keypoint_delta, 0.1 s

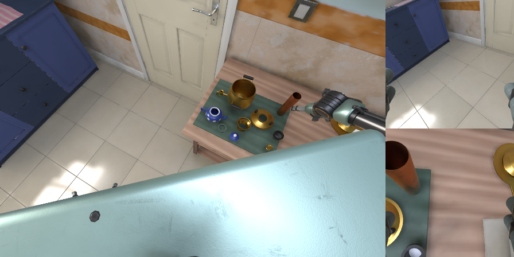R 533 674 378, 36 86 35, 89 -20 -41, 126, tips 0 -75 145, 12 74 147, -12 74 147. L -407 764 52, -40 42 82, 91 30 29, 126, tips 0 75 145, 12 -74 147, -12 -74 147. Base. Camera 867, 0 91 41, 100 0 0

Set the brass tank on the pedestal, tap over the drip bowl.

R501501500504498499496501503i500499499m500500499 L501500500499500501500499501 B511518491
